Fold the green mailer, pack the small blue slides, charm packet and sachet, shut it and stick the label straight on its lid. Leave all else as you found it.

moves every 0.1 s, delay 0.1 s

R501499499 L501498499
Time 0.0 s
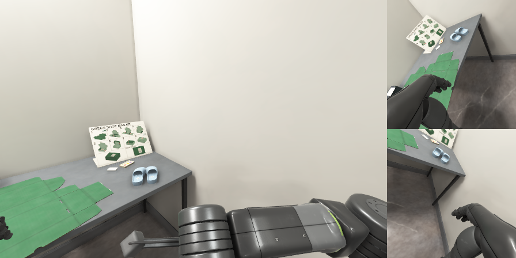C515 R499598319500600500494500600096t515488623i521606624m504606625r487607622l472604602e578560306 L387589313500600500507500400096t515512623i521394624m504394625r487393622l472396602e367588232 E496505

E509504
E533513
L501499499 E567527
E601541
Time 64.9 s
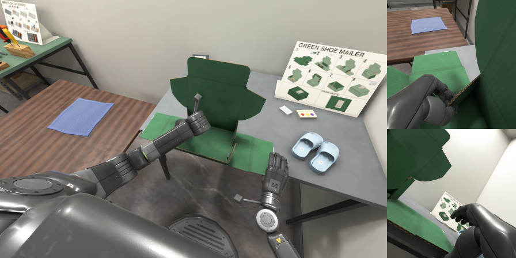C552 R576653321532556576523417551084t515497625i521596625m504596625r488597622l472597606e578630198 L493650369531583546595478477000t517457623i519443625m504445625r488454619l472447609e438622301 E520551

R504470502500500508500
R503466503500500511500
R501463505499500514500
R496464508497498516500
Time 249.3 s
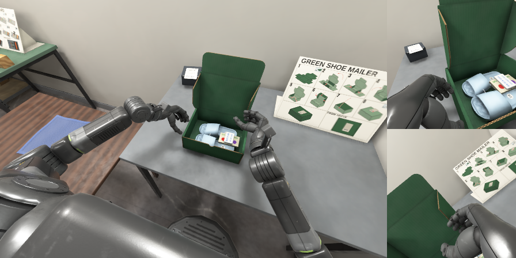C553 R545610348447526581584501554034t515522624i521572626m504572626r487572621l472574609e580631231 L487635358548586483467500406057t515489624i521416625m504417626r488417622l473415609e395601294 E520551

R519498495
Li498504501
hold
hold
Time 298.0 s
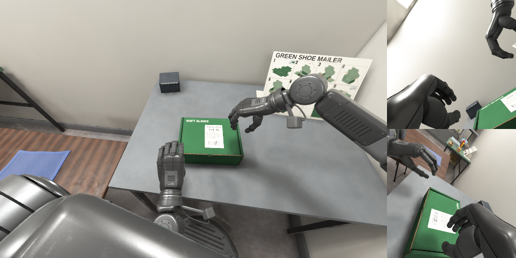C553 R542609335493600503408492537028t515525624i522569625m504568625r488569621l473571609e613575268 L487617316499547588500588453019t515470624i521436625m504436626r488436621l472434609e408626255 E520551

R499499500500500500500
hold
hold
hold
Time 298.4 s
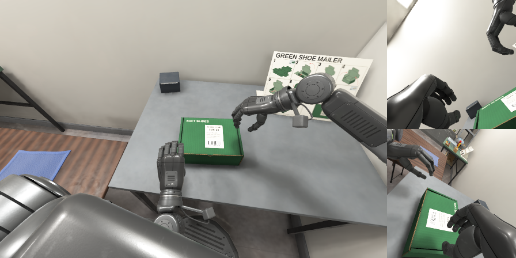C553 R542608335492600503408491538028t515525624i522569625m504568625r488569621l473571609e615575266 L487617316499547588500588453019t515470624i521436625m504436626r488436621l472434609e409626255 E520551

hold
hold
hold
hold
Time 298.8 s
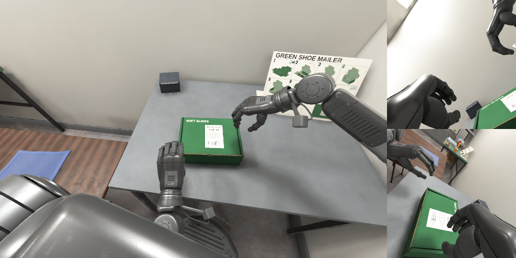C553 R542608335492600503408491538028t515525624i522569625m504568625r488569621l473571609e615575266 L487617316499547588500588453019t515470624i521436625m504436626r488436621l472434609e409626255 E520551

hold
hold
hold
hold
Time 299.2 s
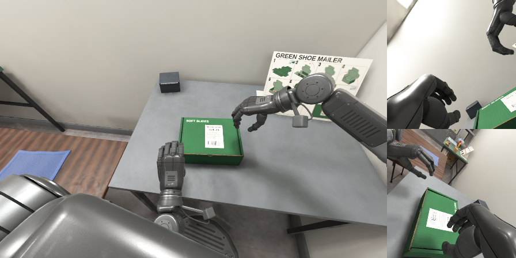C553 R542608335492600503408492538028t515525624i522569625m504568625r488569621l473571609e615575266 L487617316499547588500588453019t515470624i521436625m504436626r488436621l472434609e409626255 E520551

done
